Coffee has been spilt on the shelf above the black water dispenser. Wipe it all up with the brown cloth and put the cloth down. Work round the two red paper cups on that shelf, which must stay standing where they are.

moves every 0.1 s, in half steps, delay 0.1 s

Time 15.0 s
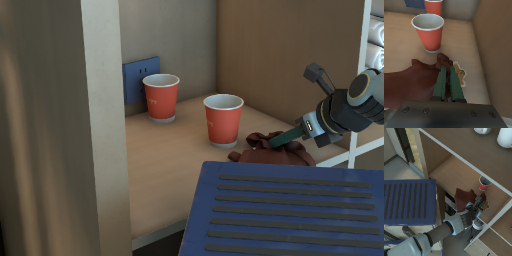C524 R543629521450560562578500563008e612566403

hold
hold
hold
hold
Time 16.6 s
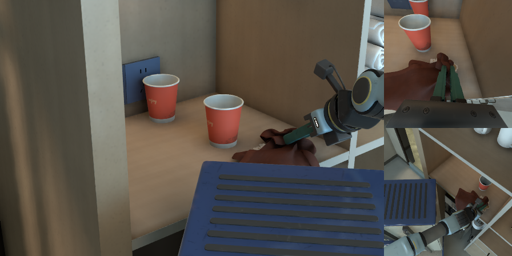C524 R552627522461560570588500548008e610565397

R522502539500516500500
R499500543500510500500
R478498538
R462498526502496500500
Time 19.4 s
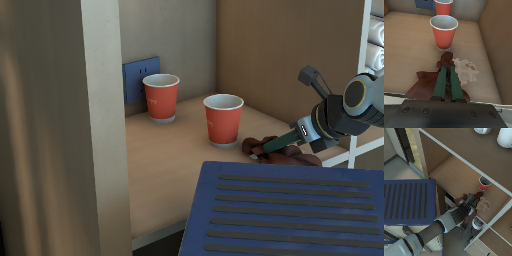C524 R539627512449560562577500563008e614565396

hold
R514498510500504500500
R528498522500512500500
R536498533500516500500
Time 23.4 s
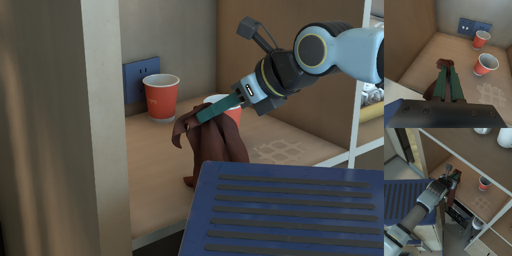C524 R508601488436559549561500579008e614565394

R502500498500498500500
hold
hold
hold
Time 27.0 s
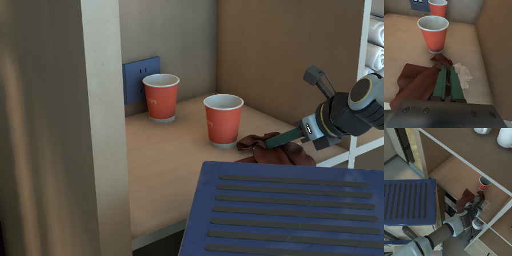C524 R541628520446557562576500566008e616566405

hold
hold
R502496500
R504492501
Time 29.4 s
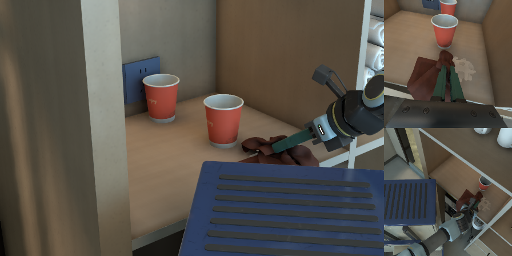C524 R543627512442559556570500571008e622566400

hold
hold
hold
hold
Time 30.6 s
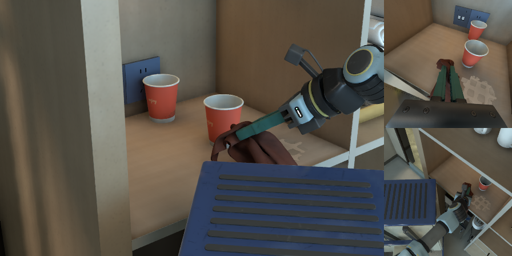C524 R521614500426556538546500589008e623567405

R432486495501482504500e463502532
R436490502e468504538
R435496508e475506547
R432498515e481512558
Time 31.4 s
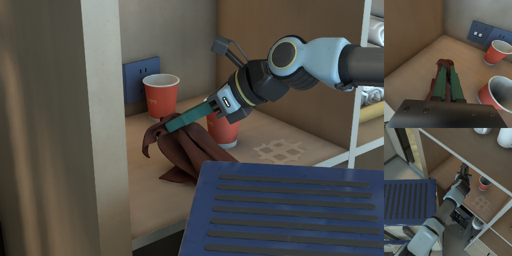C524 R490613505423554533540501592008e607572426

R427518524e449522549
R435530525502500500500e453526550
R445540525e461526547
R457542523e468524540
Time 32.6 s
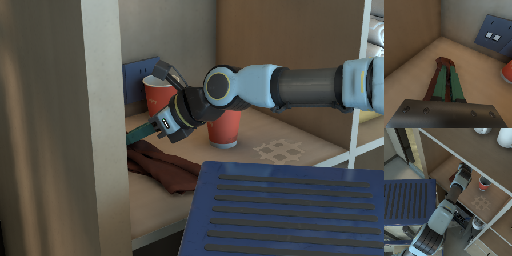C524 R470625514423554534540500592008e592580441

R502496498
hold
hold
R502498500
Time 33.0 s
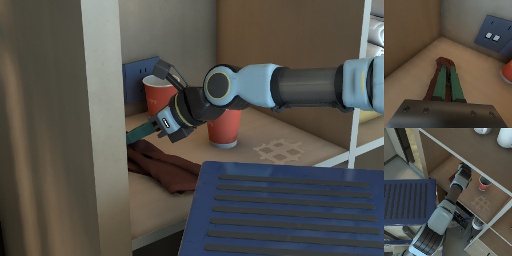C524 R470625514423554534540500592008e592580441

hold
hold
R502498498500500500540
R502498498500500500540
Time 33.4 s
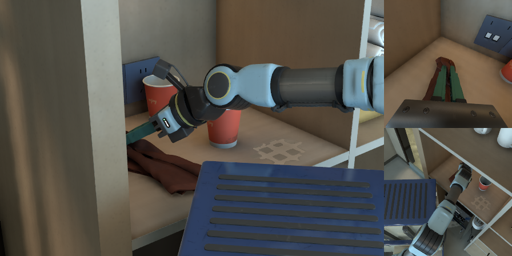C524 R471625515423554534540500592014e592580441

R502498498500500500538
hold
hold
hold
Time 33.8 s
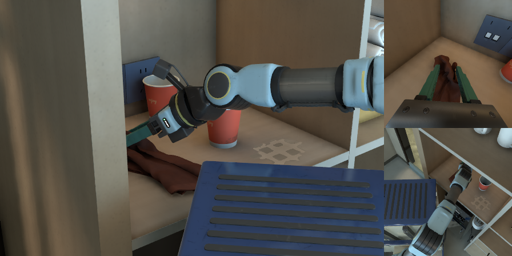C524 R471625514423554534540500592050e592580441

hold
hold
R502494498500500500504
R507482495
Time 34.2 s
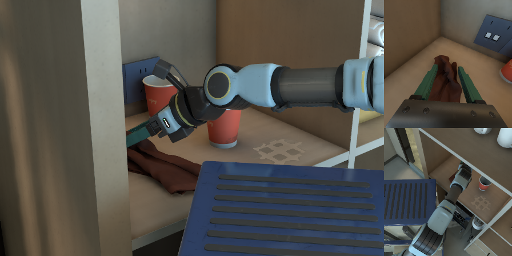C524 R471625514423554534540500592054e592580441

R515466490500500500511
R526448484500502500500
R535434478500502500508
R548434468
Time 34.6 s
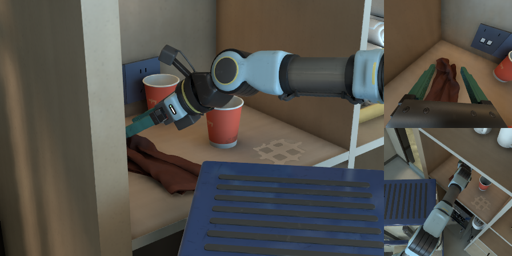C524 R475614511423554535541500591073e596576434

R558442460e542472445
R575452449500502498500
R586466440500502498504e535462391
R587476435500500498500e504464360
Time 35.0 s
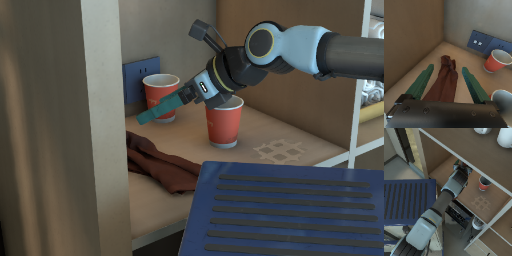C524 R491604501424555536542500591077e605568416

R585482438497500496500
R582482440e443488347
R576482445500500500503e445502373
R560480456e465506410
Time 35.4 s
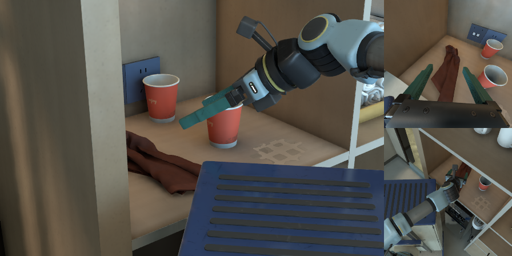C524 R509600488425556536543500590080e595565384

R542486471
R524492486
hold
hold
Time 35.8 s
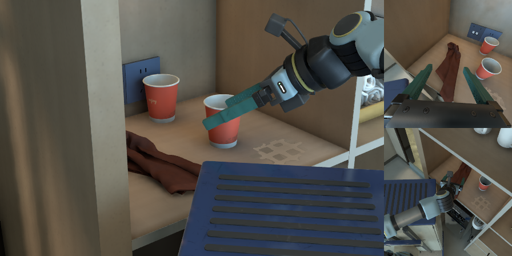C524 R514598484425555536543500590080e592566377

hold
hold
hold
R500500500
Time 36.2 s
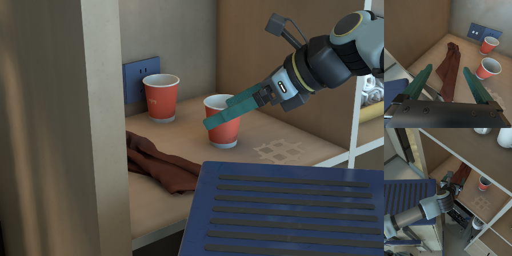C524 R514598484425556535543500590080e592566377

hold
hold
hold
hold
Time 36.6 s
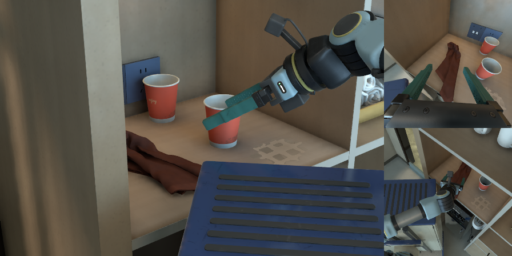C524 R514599484425556535543500590080e592566377

hold
hold
hold
hold
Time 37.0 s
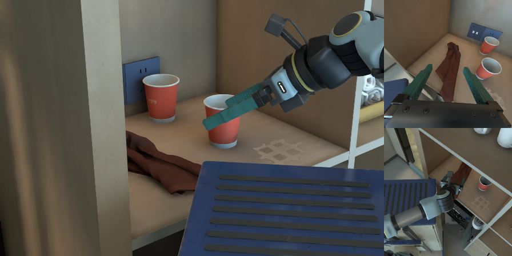C524 R514599484425556535543500590080e592566377

hold
hold
hold
hold
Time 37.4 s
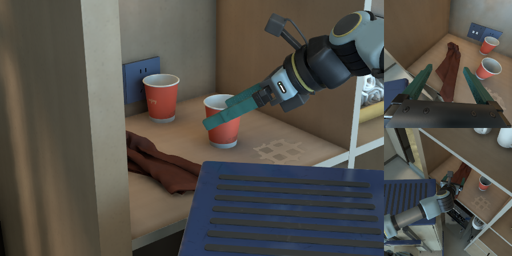C524 R514599484425556535543500590080e592566377

hold
hold
hold
hold
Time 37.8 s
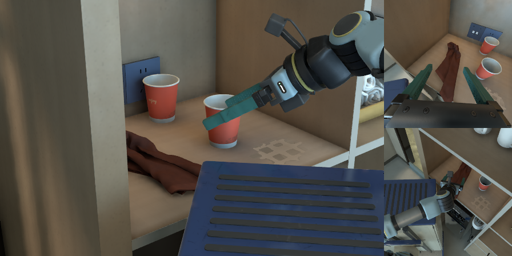C524 R514599484425556535543500590080e592566377

done
